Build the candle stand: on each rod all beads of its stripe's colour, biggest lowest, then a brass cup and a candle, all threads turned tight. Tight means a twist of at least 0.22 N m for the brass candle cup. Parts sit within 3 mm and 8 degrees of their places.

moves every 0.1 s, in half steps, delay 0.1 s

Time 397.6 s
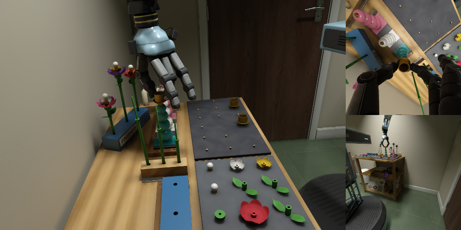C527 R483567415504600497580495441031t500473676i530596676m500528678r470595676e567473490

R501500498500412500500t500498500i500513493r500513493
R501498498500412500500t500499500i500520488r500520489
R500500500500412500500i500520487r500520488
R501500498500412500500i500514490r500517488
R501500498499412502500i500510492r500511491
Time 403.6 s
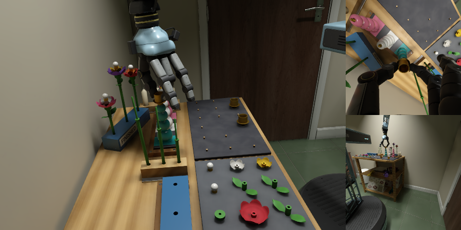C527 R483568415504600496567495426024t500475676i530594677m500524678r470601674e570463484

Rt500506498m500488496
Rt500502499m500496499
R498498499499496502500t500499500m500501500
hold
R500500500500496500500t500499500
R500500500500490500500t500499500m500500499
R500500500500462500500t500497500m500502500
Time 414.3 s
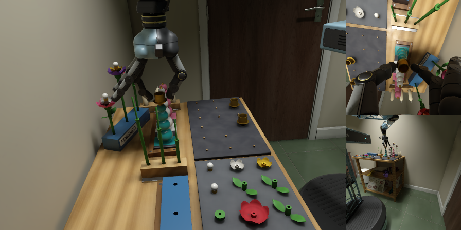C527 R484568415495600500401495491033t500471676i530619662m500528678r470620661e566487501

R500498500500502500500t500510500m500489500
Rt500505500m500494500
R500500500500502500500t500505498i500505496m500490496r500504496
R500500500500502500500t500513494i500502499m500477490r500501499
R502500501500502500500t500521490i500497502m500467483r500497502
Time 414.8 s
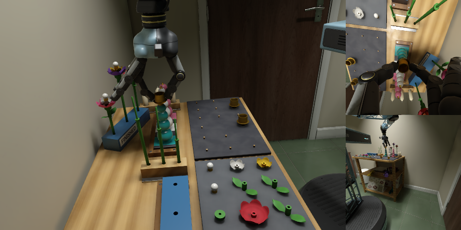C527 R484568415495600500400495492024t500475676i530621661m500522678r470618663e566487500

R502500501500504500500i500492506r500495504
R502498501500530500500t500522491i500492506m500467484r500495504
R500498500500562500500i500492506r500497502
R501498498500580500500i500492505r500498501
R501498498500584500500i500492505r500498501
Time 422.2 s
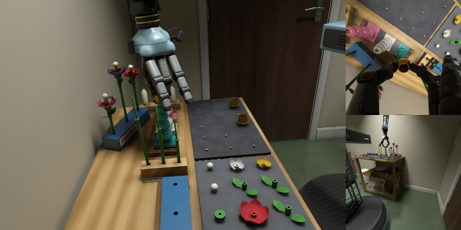C527 R483568415503600495550494414027t500474675i530609670m500525678r470606671e571460482

R502498501500498500500m500500499
R500500500499478502500t500497500m500502500
R500500500499446502500
R500500500500420500500m500502500
R499498497502412501500i500505497r500505497e486538515
R500500496502410501500t500499500i500505496r500506496
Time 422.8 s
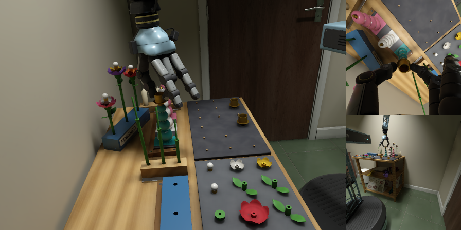C527 R483568415504600496581495442032t500472675i530609670m500528678r470606671e569466485

R499500497500410500500t500499500i500508494r500511492
R501500498500410500500t500498500i500510492r500512491
R501500498500410500500r500511492
R501500498500412500500i500509492r500507494
R501500498500412500500i500505496r500504497
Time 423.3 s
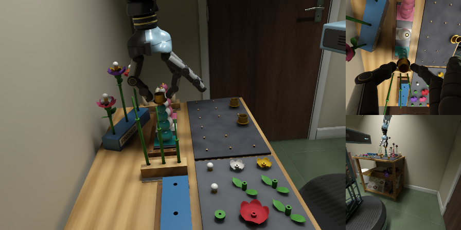C527 R483568415505600501598495521034t500470675i530618663m500528678r470622659e566473487

R502500496500434500500i500505496
R501498498499468502500i500505496r500504496
Rr500503497
R502500501
hold
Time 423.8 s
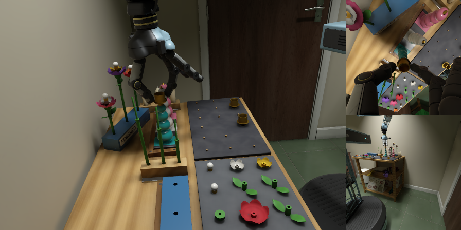C527 R483568415504600502583495556034t500470675i530624658m500528678r470622659e566474488

Rt500503500i500501499m500497500
R502498501500502500500t500506500m500493500
Rt500509500m500490500
R502500501500502500500t500499500m500499499
R501500498500502500500t500503499i500497503m500492497r500501499
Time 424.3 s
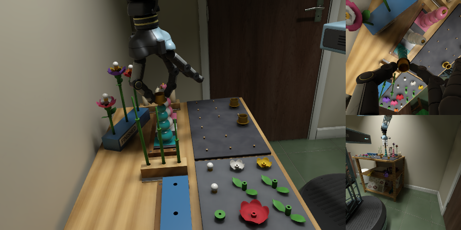C527 R484568415504600502583495555025t500475676i530625657m500524679r470622659e566474488

R501500498500502500500t500511495i500493506m500480491r500498502
R500498500500502500500t500519492i500493506m500469486r500494505
R500498500500502500500i500492506r500492506
R500498500500526500500t500519493i500492506m500469486r500491506
R500496500500562500500i500492506r500493505e505474485
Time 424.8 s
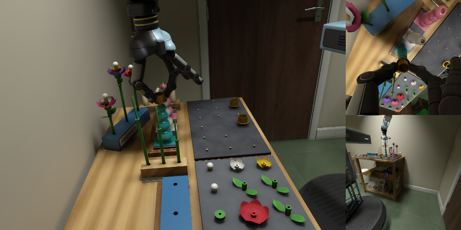C527 R484568415504600502585495552023t500476674i530616664m500522677r470614666e566474488

R499496502500572500500i500492505r500492505
R499498502500556500500i500492505r500492505
R498498508500534500500i500492505m500470487r500493504
R499498506500518500500i500492505r500494503
R499498506500510500500
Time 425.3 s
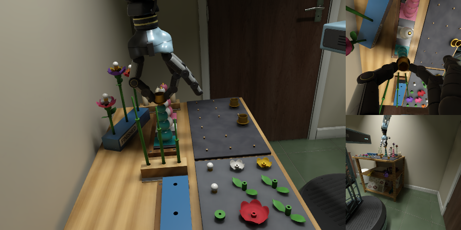C527 R484568414505600500599495510022t500476675i530604672m500522677r470603672e567470486

Ri500497501r500495502
Rr500495502
Ri500499500r500495502
Ri500497501
R499498506502518501500i500496502e505482489
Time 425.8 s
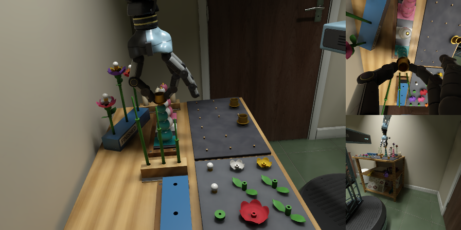C527 R484568414505600500600495507022t500476675i530599675m500522677r470596676e567470486

R499498506502552501500
R501498507500576500500
R499498506498566499500
R502500510501542498500
R503500508501524498500
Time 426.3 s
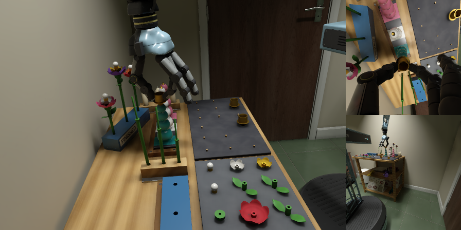C527 R483568414505600497592495462022t500476675i530595676m500522677r470595676e569465483

R503500508500514500500
hold
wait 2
Rt500514495i500499500m500476491
R503500508502504501500t500505499i500499500m500492498
Rt500499500i500501500m500500501
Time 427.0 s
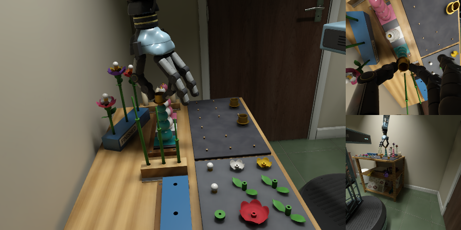C527 R483568414504600497590495457023t500475675i530595676m500522677r470595676e569464484

R504500506501500498500i500501500m500500499
R502500505501500498500m500500499
Rt500499500m500500499
R504490502t500497500m500502500
R507480504500496500500t500492500i500509495m500507500r500510495
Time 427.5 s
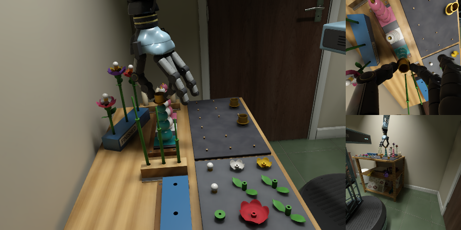C527 R483568415505600498589495455028t500474675i530596676m500525678r470595676e569464484

R518476513500488500500t500492500i500517490m500508500r500519489e515474514
R532482525500482500500i500518489m500506500r500520488
R550498543500474500500i500516489m500502500r500518488
R566516557500464500500i500513490r500511492
R575530564500460500500i500510492r500507494
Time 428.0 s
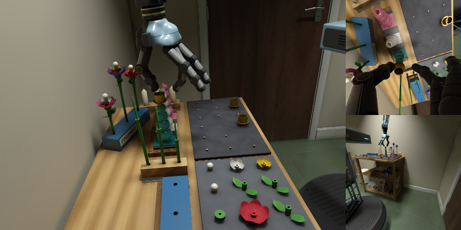C527 R492565422504600499595495470043t500465675i530616664m500532678r470619662e575457493

R579534566500458500500r500504496
R580536564499458497500
R580538564499458497500
R579538566501458498500i500501499
R580536564501458498500
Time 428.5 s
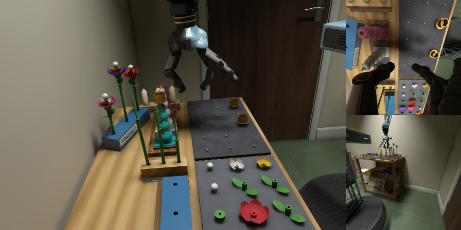C527 R512574439504600500600496509043t500465675i530624658m500532678r470624657e586453512

R580536564501458498500
R579538566499458497500
R577538565498458499500
R577536565500460500500
R574534561500462500500
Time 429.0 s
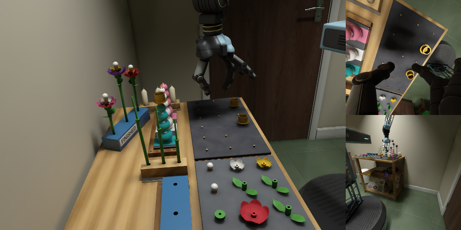C527 R532584457504600502589496546043t500465675i530624657m500532678r470624657e598452528

R569534554501464498500
R553532542501472498500
R535526528501482498500
R519516516501490498500
R508508506
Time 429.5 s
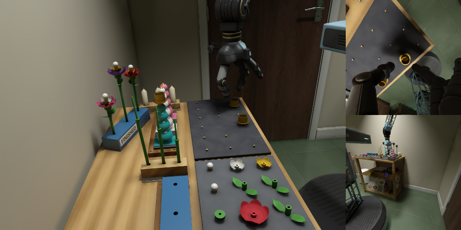C527 R546592468504600503574495567043t500465675i530625657m500532678r470624657e604454537

R502504501
hold
hold
hold
hold
R500518500t500502500m500497500
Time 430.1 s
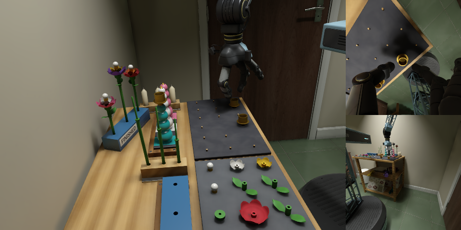C527 R547593469504600503573495568043t500465675i530625657m500532678r470624657e604454537

R499536502t500506500m500493500
R499542502t500509500m500491500
R500534500t500510501m500489500
R501520498t500510501m500490500
Rt500506500m500499500
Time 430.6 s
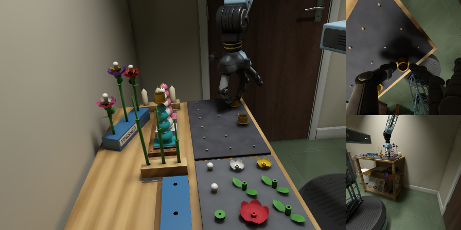C527 R547601469504600503573495568026t500473676i530625657m500523678r470624657e600459537

Rt500501499i500498502m500495498r500499502
Rt500504497i500494505m500488495r500495504
Rt500506497i500493506m500483494r500493506
Rt500507497i500492506m500485495r500492506
R500496500t500509497i500492506r500492506
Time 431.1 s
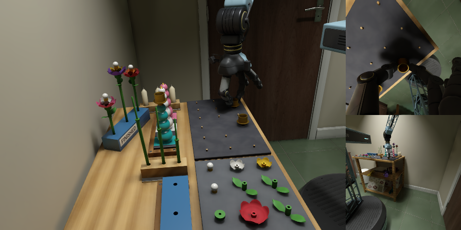C527 R547602469504600503573495568024t500474675i530619662m500522677r470619661e600459537

R498488499i500492506r500492506
R489474499500494500500i500492505r500492505
R478462496500484500500i500492505r500492505
R458450490499472502500i500492505r500492505
R439442488500464500500i500492505r500492505
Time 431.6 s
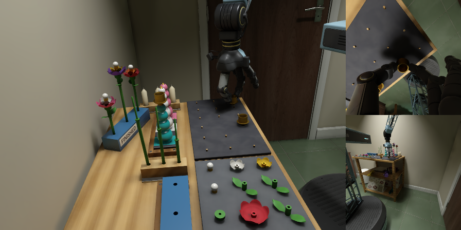C527 R543596468504600504568495573024t500474675i530607670m500522677r470607670e601457536

R427436484500456500500i500492504r500492504
R421434483500452500500i500493503r500492504
R419434484500450500500
R419434482499450502500i500496502r500496502
R419436482499450502500
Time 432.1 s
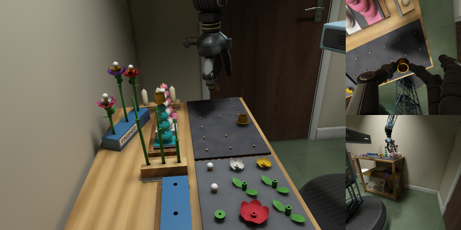C527 R523579464502600505532495595024t500474675i530597675m500522677r470596675e597459533

R419434484501450503500
R419436484502450501500
R419438482500450500500
R421448483499452502500
R425460485501456503500
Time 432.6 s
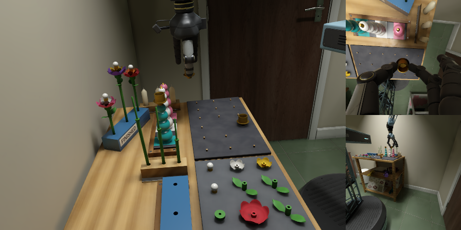C527 R502562459500600505487495599024t500474675i530594676m500522677r470595676e588463526

R434476485501464503500
R444488488501470503500
R462496495502480501500
R479500497500488500500
R490500497
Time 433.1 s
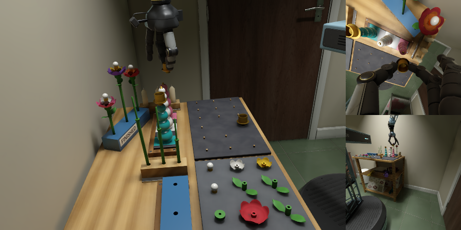C527 R487558456498600505460495592024t500474675i530594677m500522677r470595676e581469520

hold
R500498500
hold
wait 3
R496504498
R493510496
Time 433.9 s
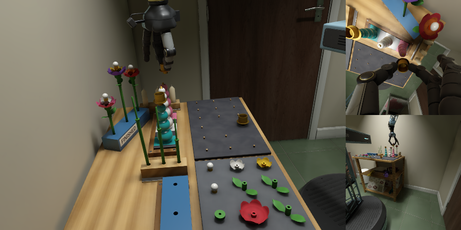C527 R486558456498600505459495591024t500474675i530594677m500522677r470595676e581469519

R488518496
R486522497
R488524496
R491524496
R496518498
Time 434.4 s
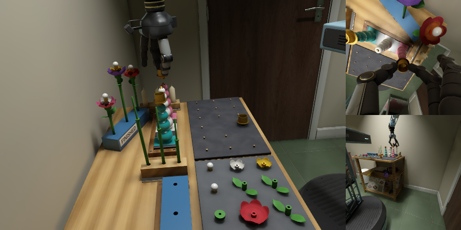C527 R483563455498600505459495591024t500474675i530594677m500522677r470595676e578473517

R500512500
R502510501
R500508500
R500506500
R502508501
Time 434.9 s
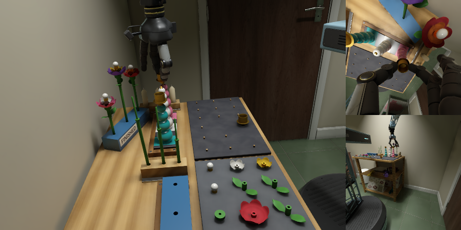C527 R483566455498600505459495591024t500474675i530594677m500522677r470595676e578474517

hold
hold
hold
R502506501500534500500
R502506501500570500500
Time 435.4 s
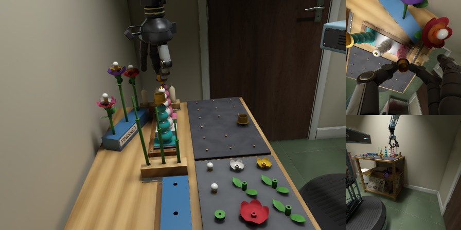C527 R483566455498600505461495592023t500474675i530594677m500522677r470595676e578474517

R500506500500588500500
R498500499500592500500
R498500499500592500500e497476474
R498500499500592500500
R497500501500594500500
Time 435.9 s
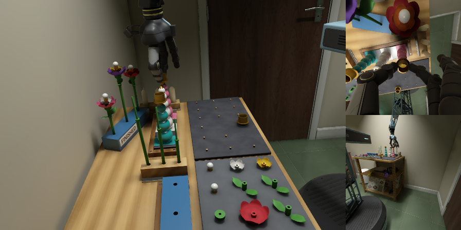C527 R483567455502600505539495592024t500475675i530594677m500522678r470595676e577469511

R497500501500594500500
R498500499500592500500e501478480
R500500500500592500500
R497500501500592500500
R497500501500592500500
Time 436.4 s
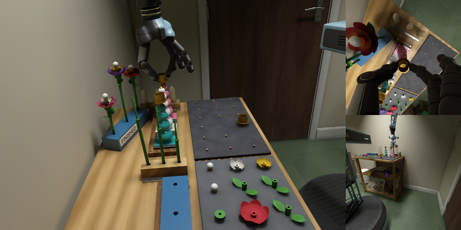C527 R483567455505600502594495532024t500475675i530594677m500523678r470595676e577464507

R498500499499592502500
R500500500499592502500
R500500500500592500500
R498500499500592500500
R498500499500592500500e507470477
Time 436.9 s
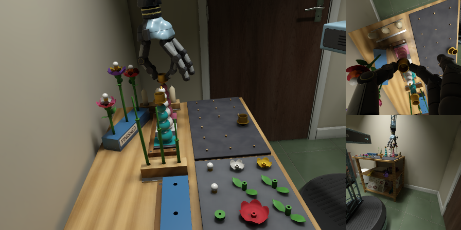C527 R483567455504600498587495452024t500475675i530594677m500523678r470595676e579458504

R500500500498592499500
R500500500500594500500
R500498500499594502500
R500498500499592502500
R498498499500592500500
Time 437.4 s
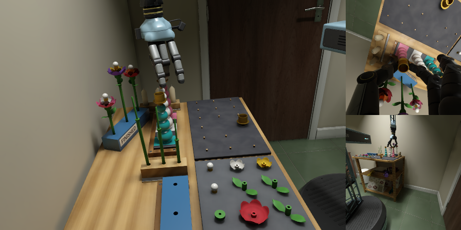C527 R483567455501600495522495403024t500475675i530594677m500523678r470595676e581449498

R498500499500592500500
R498498499500588500500
R500498500500558500500
R500500500500524500500
hold
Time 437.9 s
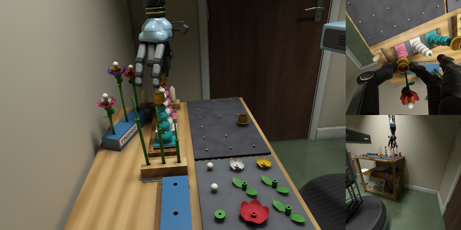C527 R483567455498600495456495410024t500474675i530594677m500522678r470595676e583444491

hold
R497500501500498500500t500507498m500489497
Rt500503499m500496499
R500500500500496500500t500499500m500501500e500508513
R500500500500490500500e500512522
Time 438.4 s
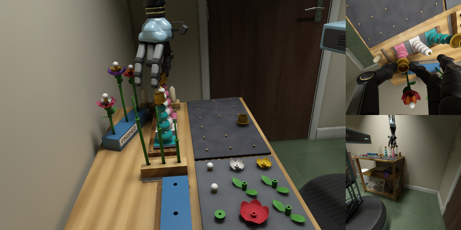C527 R483567455498600495456495410025t500473675i530594677m500523678r470595676e582445492

R499500502500460500500t500499500m500501500
R500500500500426500500m500501500
R500500500500410500500t500498500m500502500
R499500502500408500500t500497500m500503500
R499500502500410500500
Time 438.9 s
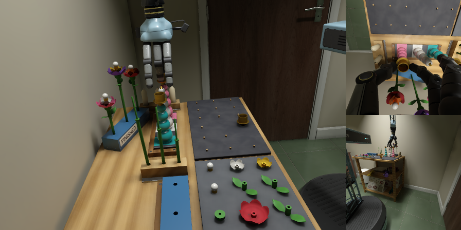C527 R483567455501600495516495401031t500471675i530594677m500526678r470595676e581452500

R500500500500416500500t500499500i500506497m500502500r500505497
R500500500500424500500i500517491r500516491
R500498500500424500500i500520489m500501500r500520488e495514506
R501500498500418500500i500519488m500501500r500519488
R501500498500410500500i500514490r500515490
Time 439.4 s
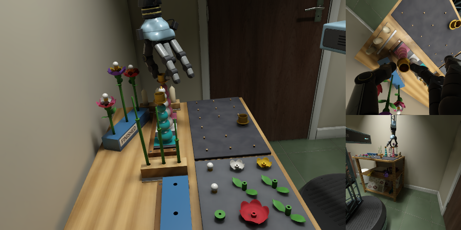C527 R483567455504600497579495439034t500470676i530614666m500528678r470614665e579458504

R500502500500408500500i500509492
R499500502500408500500t500499500i500506495r500506495
R499498497499408502500i500505496
R500500496499408502500i500503497e496516507
R501500498500408500500i500502498
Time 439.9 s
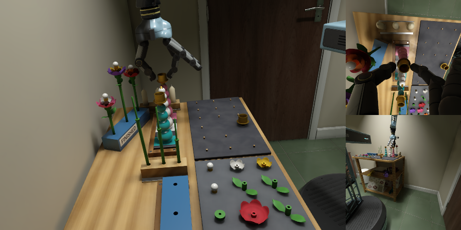C527 R483567455505600500598495519035t500469676i530623658m500528678r470624657e577465508

R501500498502408501500i500501499
R501500498500408500500
R503500499500408500500i500501499
R503498499500410500500
R503500499500410500500
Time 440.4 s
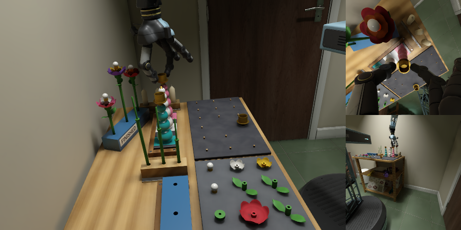C527 R483567455503600504551495586035t500469676i530624657m500528678r470625657e577469511

R501500498500410500500
R501500498499410502500
R503500499499412502500
R504500502500412500500
R502498501500426500500
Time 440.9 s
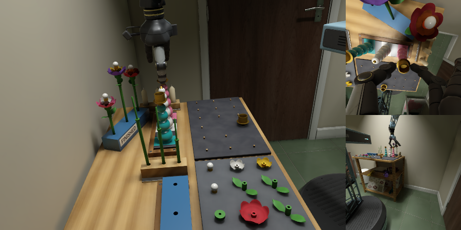C527 R483567455499600505471495596035t500469676i530625657m500528678r470625657e577474516

R502500501500460500500
R502500501500488500500
hold
hold
Rt500502500m500497500
R502498501500502500500t500506500m500493500
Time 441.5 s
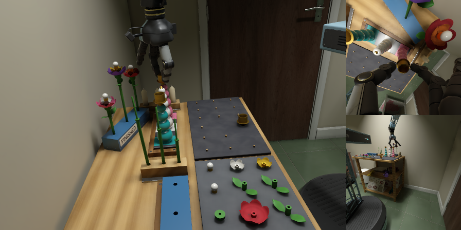C527 R483567455498600504454495589035t500469676i530625657m500528678r470625657e578475518

Rt500509500m500490500
R502500501500502500500t500511500m500495500
R501500498500502500500t500500499i500499501m500496498
R501500498500508500500t500503498i500495504m500491496r500495504
R500500500500538500500t500505497i500493506m500484494r500493506
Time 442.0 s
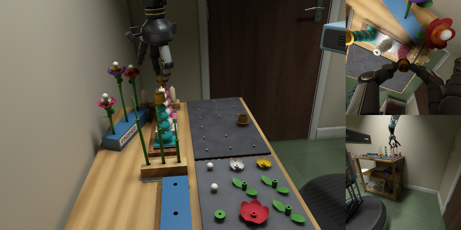C527 R483567455498600505457495590026t500474676i530623658m500524678r470624658e578475517

R500500500500570500500t500507497i500492506r500493506
R499498497500584500500t500508498i500492506m500484495r500492506
R498498499500588500500i500492506r500492506e498468472
R498498499500590500500i500492505r500492506
R499498497500590500500i500492505r500492505
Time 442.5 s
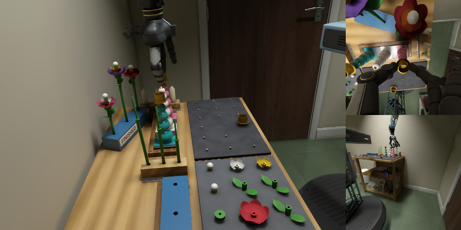C527 R483567455502600505528495596024t500475675i530611667m500523678r470612667e577469512

R498498499500592500500i500492505r500492505
R498498499500592500500i500492505r500492505
R498498499500592500500i500492505r500492504
R498498499500592500500i500492504
R498500499500592500500e503478481
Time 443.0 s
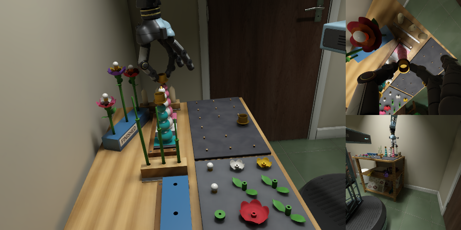C527 R483567455505600502590495542024t500475675i530599674m500523678r470599674e577465508

R498498499500592500500i500496502r500495502
R498498499499592502500
R498500499499592502500
R498498499500592500500
R498500499500592500500
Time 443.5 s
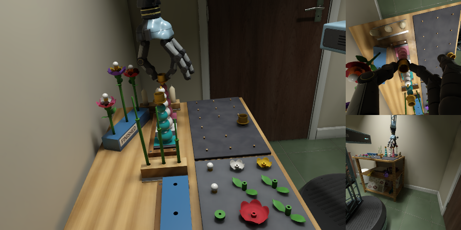C527 R483567455505600498592495461024t500475675i530595676m500523678r470595676e578459504

R498500499500592500500
R500498500499594502500
R500500500500594500500e511466474
R500500500500592500500
R500500500500592500500
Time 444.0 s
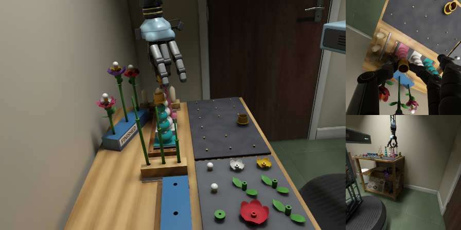C527 R483567455502600495531495405024t500475676i530595676m500523678r470595676e580451498

R499500502499592502500
R500500500499592502500
R499500502500588500500
R499500502500558500500
R499500502500524500500
